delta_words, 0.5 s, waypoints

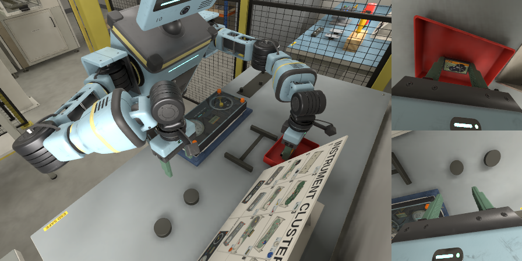R -76 470 362, 1 100 1, -66 1 -75, 70. L 293 590 488, 0 100 0, -65 0 -76, 57. Base. Camera 596, -4 69 72, 100 6 0

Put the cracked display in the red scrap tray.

R right 0 tipaway 0 L down 2 tipaway 0 open 13 B500500500
